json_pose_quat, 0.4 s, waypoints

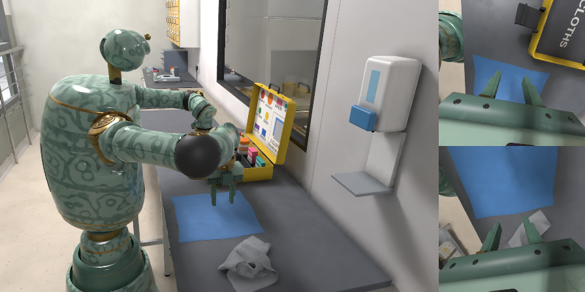R 388 -245 131, 1 0 -100, 100 1 1, 46. L 386 24 128, 0 0 -100, 100 0 0, 45. Base. Camera 145 -1063 663, 25 89 -38, 97 -26 3
{"right": {"position": [0.388, -0.245, 0.131], "rotation": [0.002, 0.705, 0.710, 0.004], "gripper": 0.046}, "left": {"position": [0.386, 0.024, 0.128], "rotation": [0.002, -0.708, -0.706, 0.000], "gripper": 0.045}, "base": [0.000, 0.000, 0.000]}

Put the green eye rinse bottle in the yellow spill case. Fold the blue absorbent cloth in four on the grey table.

{"right": {"position": [0.388, -0.243, 0.104], "rotation": [0.002, 0.705, 0.710, 0.005]}, "left": {"position": [0.386, 0.003, 0.100], "rotation": [-0.001, -0.708, -0.706, 0.000]}}
